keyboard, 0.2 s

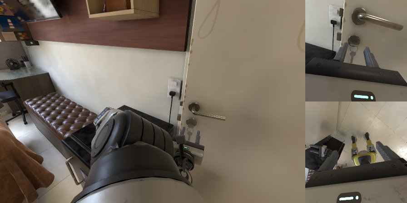R 293 41 -20, 0 100 0, 17 0 -99, 110. L 156 359 403, 40 -5 92, 92 1 -40, 48. Camera 1342, 0 47 88, 100 0 0

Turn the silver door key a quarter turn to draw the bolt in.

L> a1 w2
